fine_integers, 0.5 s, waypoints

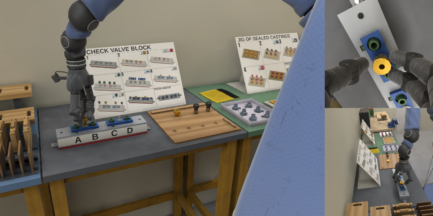R 785 122 93, 1 0 -100, 62 -78 1, 28, tips 0 -26 176, 15 24 178, -15 25 178. Camera -52 579 520, 65 -65 -39, -71 -70 0
78467,12237,9333,29591,10387,73,2808,0,-2620,17637,1517,2422,17806,-1517,2454,17844

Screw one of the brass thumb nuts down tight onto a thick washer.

78449,12095,9363,23768,20408,111,222,0,-1961,17661,1517,1551,17811,-1517,2143,17770
